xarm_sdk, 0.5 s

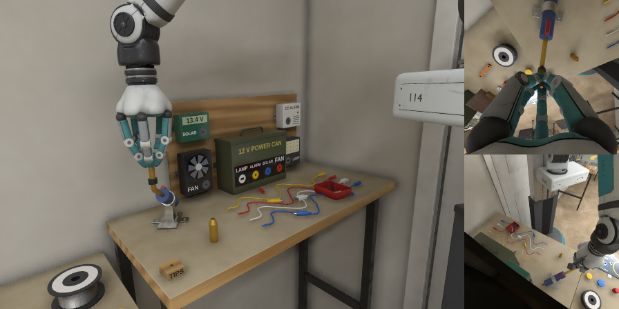R 614 -229 1058, 0 0 -100, -59 81 0, 4, tips 0 -10 147, 9 -3 150, 6 8 149, -5 8 148, -9 -3 149. Camera 529 363 1194, -14 -96 -23, -99 15 -4
arm.set_servo_cartesian([614.1, -228.6, 1058.3, -179.8, 0.1, -143.7])
arm.set_gripper_position(22)
arm.move_thumb(0.0, -10.1, 147.0)
arm.move_index(9.2, -3.4, 149.7)
arm.move_middle(6.1, 8.1, 149.1)
arm.move_ring(-5.3, 8.4, 147.9)
arm.move_little(-9.3, -3.1, 149.4)

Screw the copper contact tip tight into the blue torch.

arm.set_servo_cartesian([614.5, -229.0, 1056.3, -179.8, 0.0, -201.7])
arm.set_gripper_position(40)
arm.move_thumb(0.0, 7.9, 137.0)
arm.move_index(-12.8, 4.6, 130.7)
arm.move_middle(-9.1, -12.1, 130.2)
arm.move_ring(6.4, -10.0, 132.5)
arm.move_little(14.7, 4.9, 130.4)
